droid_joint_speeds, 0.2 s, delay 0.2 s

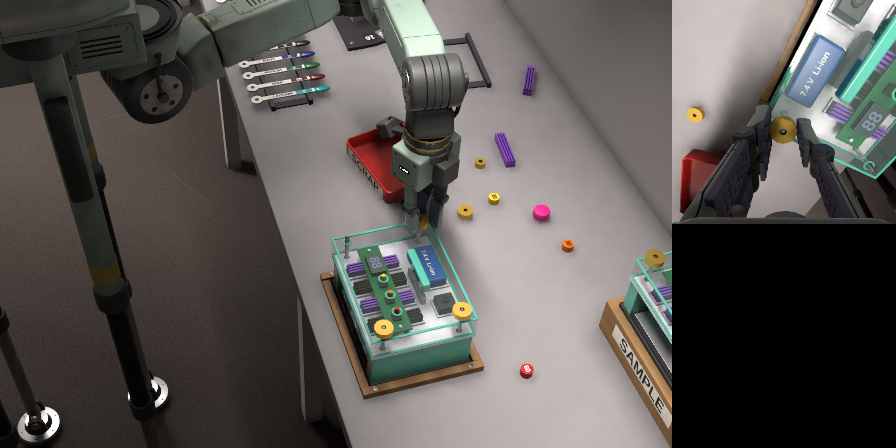R joints -16 99 76 111 76 100 145, 561 -293 126, 0 0 -100, -89 -45 0, 24. Torso joints 618. Base. Camera 164 -1179 1135, 20 65 -73, 96 -29 0

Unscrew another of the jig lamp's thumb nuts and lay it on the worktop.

[-0.01, 0.02, 0.02, 0.00, -0.01, -0.02, -0.25, 0.89, 0.000, 0.000, 0.000, 0.00]
